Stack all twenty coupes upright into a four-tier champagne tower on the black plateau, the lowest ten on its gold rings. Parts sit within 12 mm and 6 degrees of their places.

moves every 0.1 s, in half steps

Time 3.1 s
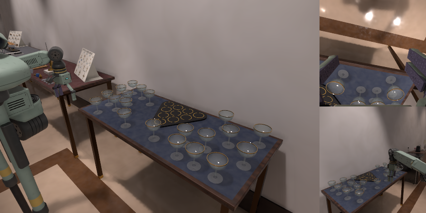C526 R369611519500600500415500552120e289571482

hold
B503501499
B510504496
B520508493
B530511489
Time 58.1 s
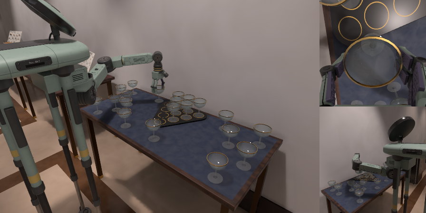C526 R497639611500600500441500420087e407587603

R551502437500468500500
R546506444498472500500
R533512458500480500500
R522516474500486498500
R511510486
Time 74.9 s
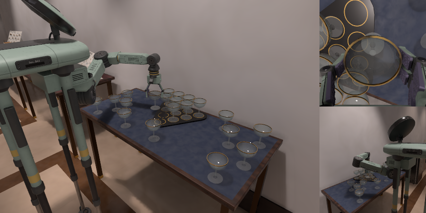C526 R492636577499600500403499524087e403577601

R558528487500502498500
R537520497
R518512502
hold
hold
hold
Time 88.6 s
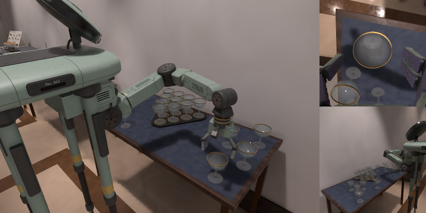C526 R560638428500600500417500556106e511577504

R502522500
R502546500
R502558500
R500556500
R498546500
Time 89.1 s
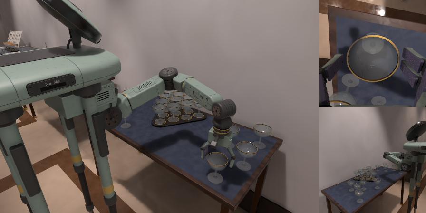C526 R560650429499600500417500556106e512582505

R500532500500500498473
R500518500
R500506500
R500502500
hold
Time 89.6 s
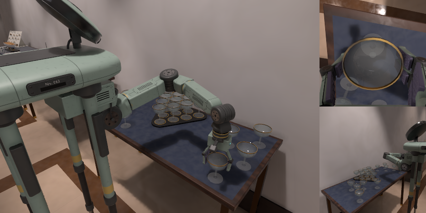C526 R560654429500600500417500556087e513584505

hold
R500498500
R500484500
R499464504500500500490
R498446518500498500500
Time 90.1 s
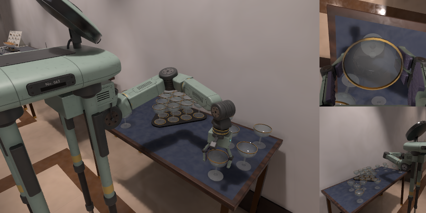C526 R560649429500600500417500556087e512582505

R495440538
R492446562500494500500
R488460583500492502500
R485468597500492502500
R486470601500490500500
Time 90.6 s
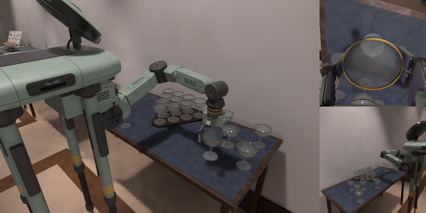C526 R557636450500600500414501551086e500576517

R486472601502490500500
R486472601502490502500
R486472601502490500500
R486472601500490500500
R486472603500490500500
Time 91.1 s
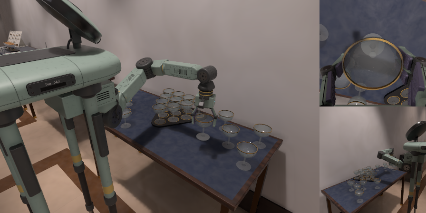C526 R553629478500600499409501542086e482575530

R484474601502492500500
R486474601502492500500
R486476603502490500500
R486480603500490500500
R485480605500490500500
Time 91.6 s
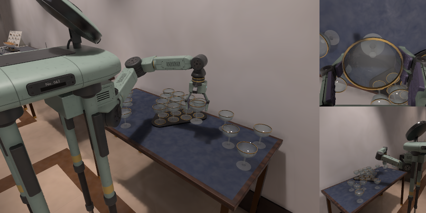C526 R549622507501600499406501534086e466575537

R486480601502490500500
R484482601502490500500
R486482603502490500500
R485482605500490500500
R485482605500490500500
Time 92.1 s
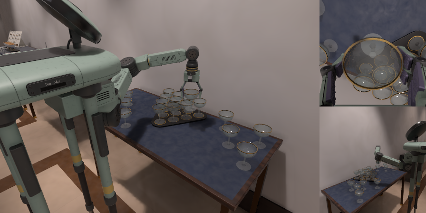C526 R544617535500600499403501525086e456576540

R484482603502492500500
R486480603502490500500
R486480603502490500500
R486484603502490500500
R485486605502490500500
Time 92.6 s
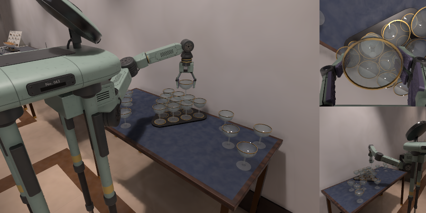C526 R540613564500600499401500516086e456575540

R486488601502490500500
R488490602502490498500
R490498592504492499500
R490506580504494501500
R495512556502496500500
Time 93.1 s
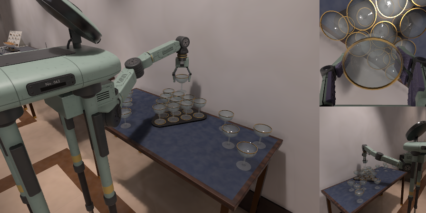C526 R536612587500600499400500509086e465576538

R497516536502496500500
R501510516
R501502504
hold
hold
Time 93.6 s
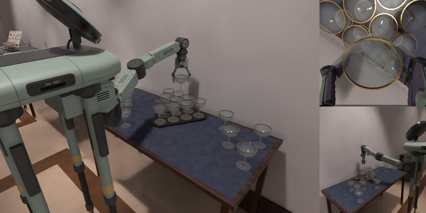C526 R535614592500600500400500508086e468578538

R502516500
R502532498
R500536500
R498530500
R500520500
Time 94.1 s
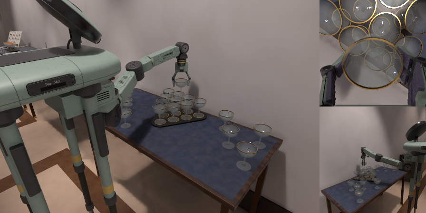C526 R535622592500600500400500507086e465581540

R500514500500500500519
hold
hold
hold
hold
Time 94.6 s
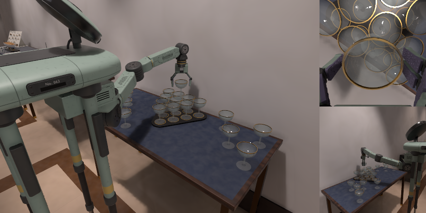C526 R535623592500600500400500508106e464582540

hold
R500498500
R500484500
R500464498
R502440498
R503422495
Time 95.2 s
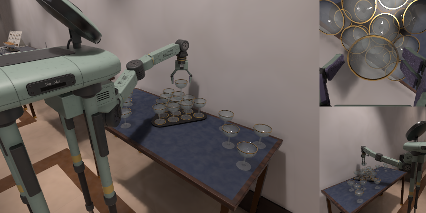C526 R536617592500600500400500508106e467578538

R513422478500498500500
R522434460
R532458441500498500500
R539484428500496500500
R545512417500496500500
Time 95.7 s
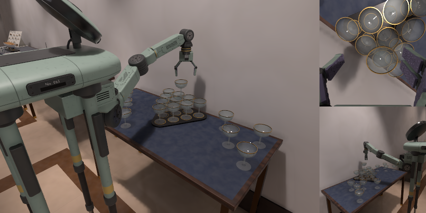C526 R543601579500600500400500505106e471571534

R548530412498496500500
R548538412498496500500
R549538410498496500500
R549538410498496500500
R549538410498496500500
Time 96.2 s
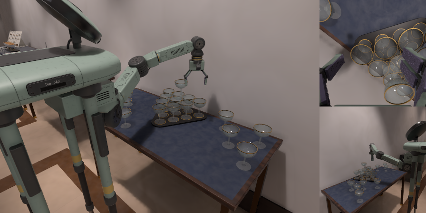C526 R556610555500600500400500501106e471574535

R551538410500496500500
R548536412500496500500
R549538408498496500500
R549538410498496500500
R551538410498496500500
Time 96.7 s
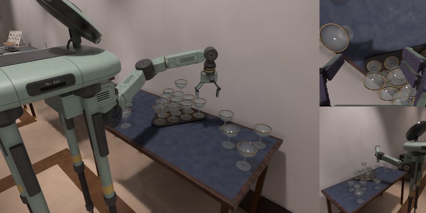C526 R568619533500600500400500497106e481578532

R548536412500496500500
R549536410500496498500
R549538410500496498500
R549538410498496500500
R548536414498496500500
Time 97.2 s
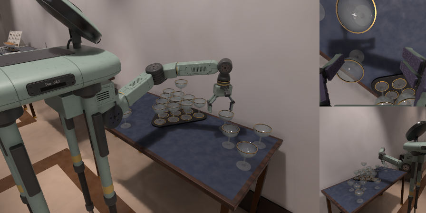C526 R583631506500600500400500493106e496582523

R545534419500496500500
R536530432500496498500
R526526450
R518520469
R509512484
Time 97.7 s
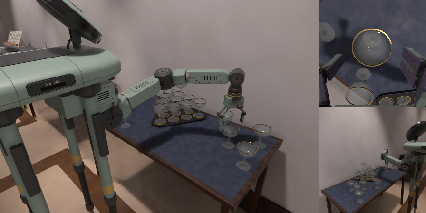C526 R592638489500600500400500490106e506585515

hold
hold
hold
R500520500
R500540500
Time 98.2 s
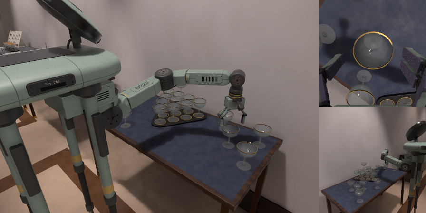C526 R593639489500600500400501490106e506586515

R500554502
R500552502500498500500
R498542500
R500530500500500500473
R500518500
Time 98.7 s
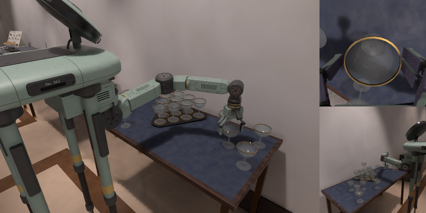C526 R593653489500600500401500490105e506592516

R500508500
hold
hold
hold
R500496500
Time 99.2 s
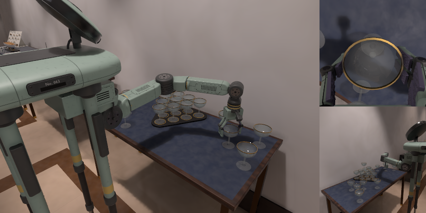C526 R593654489500600500401500490087e506593516

R500482502
R497466504
R489448514
R478440526
R464442546
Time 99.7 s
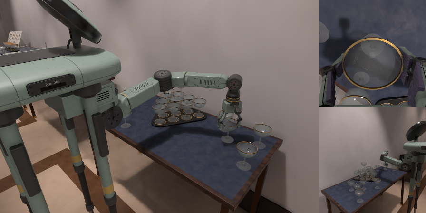C526 R590644492500600500401500490087e503588518

R451450562
R443456572
R440462574
R440464574
R440464574
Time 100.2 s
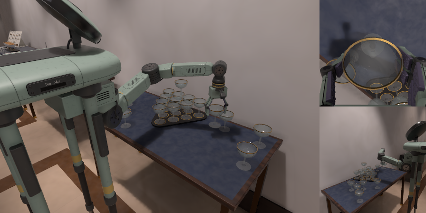C526 R575632511501600500401501490087e487581530

R440464576
R440464578
R440466576
R440464576
R440464574
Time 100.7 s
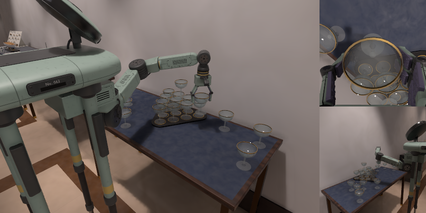C526 R558622531501600500401501490087e469578537

R440464578
R439466580
R438468577
R438470575
R440474576
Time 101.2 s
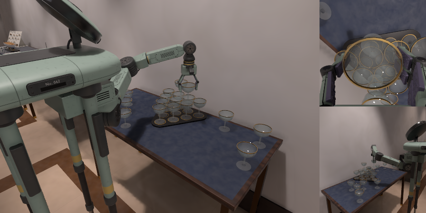C526 R541613553500600500400500490087e454575540

R446488569
R451502560
R467512542
R480516527
R489510512
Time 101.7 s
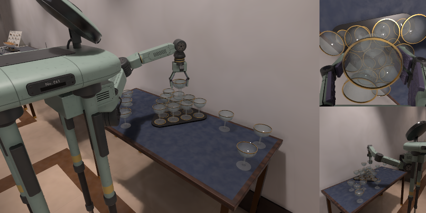C526 R530614567500600500401500490087e446576542

R497502504
hold
hold
R501516504
R502532511
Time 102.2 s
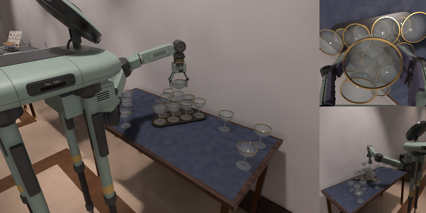C526 R529615568500600500401500490087e446577542

R502536511
R503530507
R502520500
R500514498500500500519
hold
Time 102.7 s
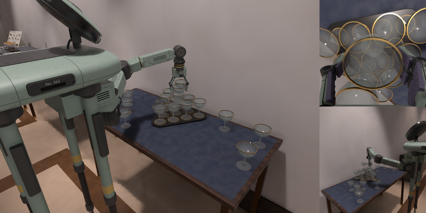C526 R530623569500600500401500490087e445581543

hold
hold
hold
hold
R500498500
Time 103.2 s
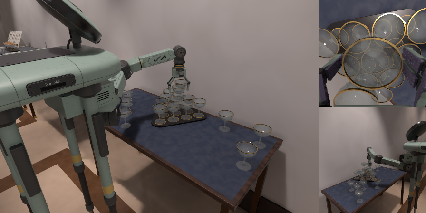C526 R530623569500600500401500490106e445581543

R500484500
R500464500
R502440498
R507424497500498500500
R521426488498490500500
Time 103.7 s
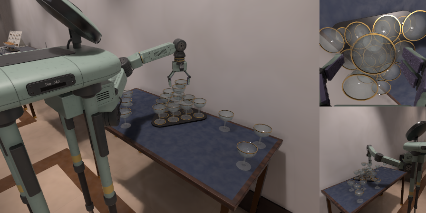C526 R530611569500600500401500489106e448575541

R539434477498480500500
R555456468498472500500
R567480462496466499500
R569512461494464499500
R573534460494464499500
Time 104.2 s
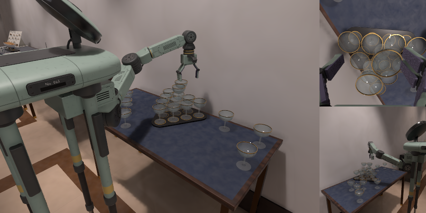C526 R545602560501600496407500463106e463570536

R571544459496464497500
R571546459497464495500
R571546459497464495500
R573548460497464495500
R573550460497464495500
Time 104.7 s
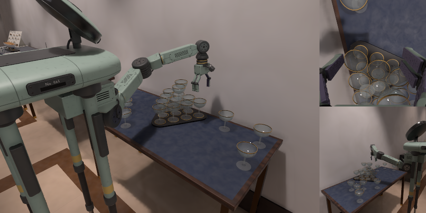C526 R566615549506600493426500433106e477576533

R571546461497464495500
R571546461497464495500
R573548460497464493500
R571552459497466493500
R569552461497466493500
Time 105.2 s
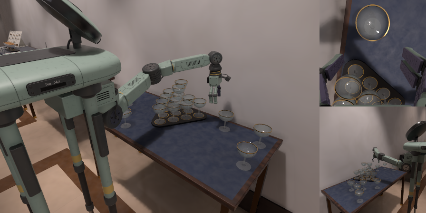C526 R584627539511599493450500413106e491583528

R564550464499468496500
R555542470499472496500
R541534478501480496500
R527524485501486496500
R516512491
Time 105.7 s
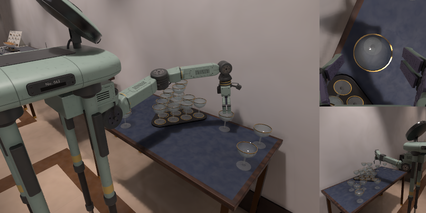C526 R599639530516599496475500403106e500588521

R504502499500498498500
hold
hold
hold
hold
R500520500
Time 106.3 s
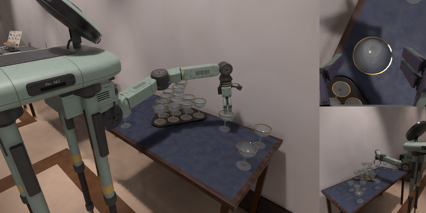C526 R600639530517598496475500403106e500588521

R500542500
R500554502
R500552502
R500542500
R500530498500500500473
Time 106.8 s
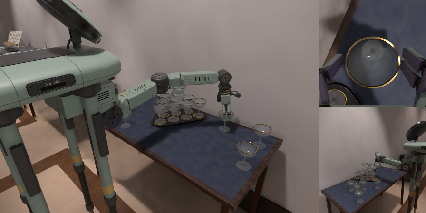C526 R600651530517599496475500403106e500594523

R500516500
R500508500
hold
hold
hold
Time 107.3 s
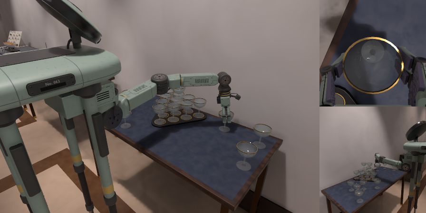C526 R600654530517599496475500403088e500595523

R500496500
R500482500
R497464504
R487442514
R475428526
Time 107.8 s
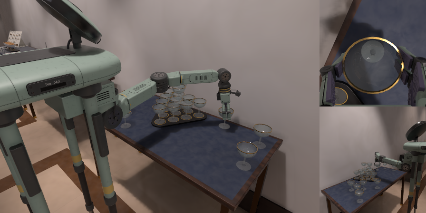C526 R599647531517599496475500403087e499592524

R462420537
R454420546
R451420551
R449422553
R446422555
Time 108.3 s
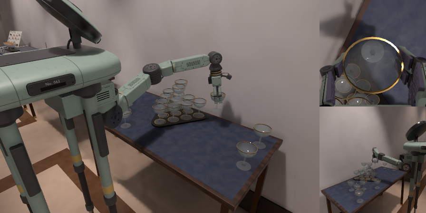C526 R586625544517598496475500403087e489581528

R444426556
R441442560
R439462561
R433478568
R431488572
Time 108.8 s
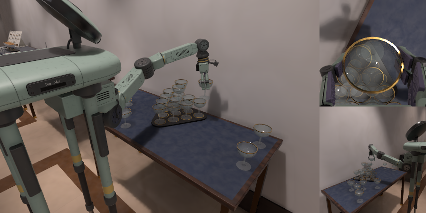C526 R571612559517598496475500403087e477575533

R431496570
R441506560
R459514543
R474516527
R487510512
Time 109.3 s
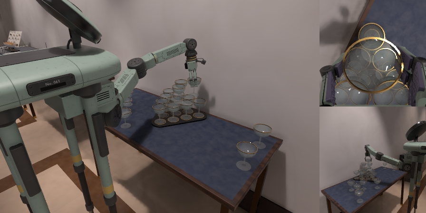C526 R556613574517598496475500403087e468577537

hold
hold
hold
R496518501
R489534502
